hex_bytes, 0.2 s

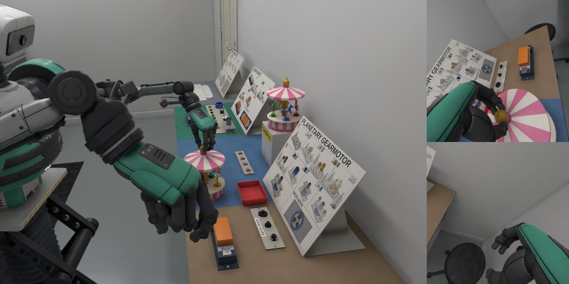R -61 303 367, -1 100 -1, 98 1 -19, 34, tips 15 22 124, 24 72 126, 6 71 125, -10 40 66, -21 39 60. L -59 516 1052, 1 100 1, -67 0 75, 17, tips 15 -31 124, 24 -64 125, 6 -63 125, -9 -41 57, -21 -40 52. Base. Camera 1512, -2 43 90, 100 4 0

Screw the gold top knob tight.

800800800800800800A4D8008008008008008008008008008008008008008008007F37F98028087FCD0FF988008008008008008008008008007FA7F67F47FC7F57F4800800800
